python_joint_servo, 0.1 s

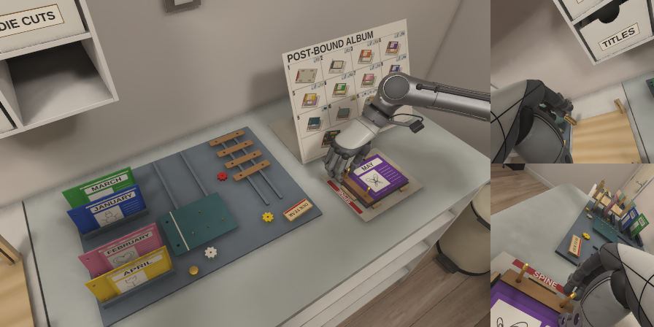R joints -11 62 1 105 96 -68 -64, 407 -491 819, -2 4 -100, 42 91 3, 26, tips 15 30 134, 25 73 136, 7 72 135, -11 69 131. L joints 64 64 -48 117 58 -85 63, 673 250 1166, 0 0 -100, -100 0 0, 104, tips 9 10 133, 25 -112 135, 7 -113 135, -11 -113 131. Torso joints 787. Base. Camera 280 118 1473, 40 -54 -74, -81 -59 0
right.servo_j([-0.200, 1.075, 0.010, 1.826, 1.668, -1.188, -1.109])
right.gripper.move(0.026)
right.move_thumb(0.015, 0.030, 0.134)
right.move_index(0.025, 0.073, 0.136)
right.move_middle(0.007, 0.072, 0.135)
right.move_ring(-0.011, 0.069, 0.131)
left.servo_j([1.123, 1.115, -0.839, 2.044, 1.020, -1.491, 1.098])
left.gripper.move(0.104)
left.move_thumb(0.009, 0.010, 0.133)
left.move_index(0.025, -0.112, 0.135)
left.move_middle(0.007, -0.113, 0.135)
left.move_ring(-0.011, -0.113, 0.131)
torso.move(0.787)
base.move(0.000, 0.000, 0.000)

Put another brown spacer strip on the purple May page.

right.servo_j([-0.201, 1.078, 0.013, 1.831, 1.669, -1.190, -1.104])
right.gripper.move(0.028)
right.move_thumb(0.015, 0.028, 0.134)
right.move_index(0.025, 0.072, 0.136)
